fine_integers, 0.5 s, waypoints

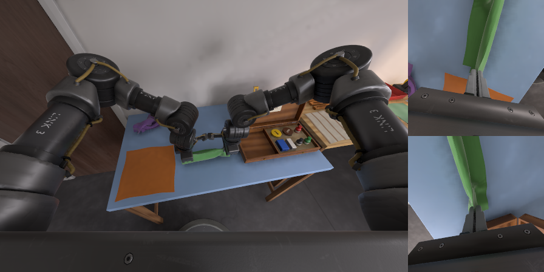R 491 -106 81, 22 4 -97, 96 17 22, 2. L 459 78 81, 23 4 -97, -96 -17 -23, 2. Base. Head 0 52. Camera 126 0 647, 62 0 -78, 0 -100 0
49098,-10578,8115,19186,22901,2644,231,45913,7810,8142,-22694,18939,-2246,220,0,0,0,-15,9016

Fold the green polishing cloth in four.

46342,-11152,5557,18580,22153,3966,127,43143,7412,5573,-21892,18296,-3234,69,2,0,1,137,8980
